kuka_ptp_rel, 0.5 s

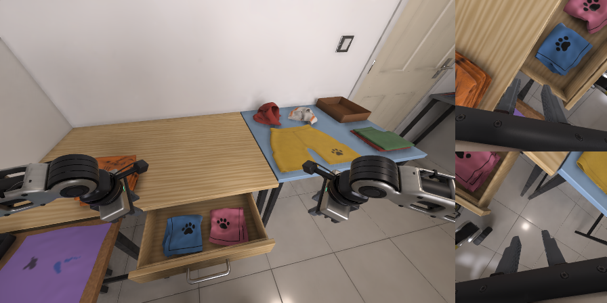R joints 48 72 -66 135 57 -80 3, 350 -259 913, 26 0 -96, 83 -51 22, 36. L joints 62 75 -80 135 60 -75 3, 348 266 917, 26 0 -97, -83 -50 -22, 36. Torso joints 449. Base. Head 0 42. Camera 124 0 1329, 74 0 -67, 0 -100 0

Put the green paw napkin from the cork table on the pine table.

R: PTP_REL {A1 0.01, A2 -0.05, A3 0.00, A4 -0.12, A5 0.04, A6 0.02, A7 -0.08}
L: PTP_REL {A1 -0.04, A2 -0.03, A3 -0.03, A4 0.01, A5 -0.05, A6 -0.01, A7 0.04}
SET_base({forward -11.9, left -0.2, turn_left 4.03})
